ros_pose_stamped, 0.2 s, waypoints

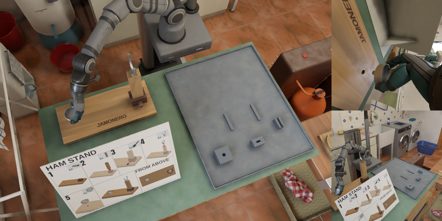R 402 -548 105, -5 -58 -81, 100 -9 1, 52, tips 13 8 104, 17 74 107, 4 72 106. Base. Camera 896 -355 1087, -36 14 -92, 34 94 1
pose: {position: {x: 0.4025, y: -0.5483, z: 0.1053}, orientation: {x: 0.704, y: 0.640, z: -0.225, w: 0.211}}
gripper: {position: 0.0525}
thumb: {thumb_x: 0.0127, thumb_y: 0.0081, thumb_z: 0.1044}
index: {index_x: 0.0172, index_y: 0.0742, index_z: 0.1072}
middle: {middle_x: 0.0037, middle_y: 0.0722, middle_z: 0.1055}
base: {forward: 0.0000, left: 0.0000, turn_left: 0.000}

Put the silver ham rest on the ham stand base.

pose: {position: {x: 0.3961, y: -0.5506, z: 0.0817}, orientation: {x: 0.707, y: 0.640, z: -0.224, w: 0.202}}
gripper: {position: 0.0373}
thumb: {thumb_x: 0.0115, thumb_y: 0.0215, thumb_z: 0.1033}
index: {index_x: 0.0171, index_y: 0.0726, index_z: 0.1074}
middle: {middle_x: 0.0034, middle_y: 0.0613, middle_z: 0.1035}
base: {forward: 0.0000, left: -0.0002, turn_left: 0.000}
